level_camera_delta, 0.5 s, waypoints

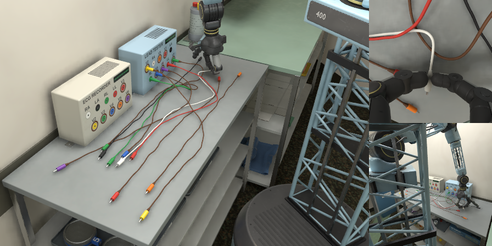R 150 765 1497, 10 99 8, -36 -4 93, 3, tips 0 -16 158, 30 126 155, 0 11 160, -30 127 155. Base. Camera 790, 2 57 82, 100 -4 0

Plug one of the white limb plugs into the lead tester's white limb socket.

R484451460501435501497t500510494i500500500m500484490r500499500 B500500500
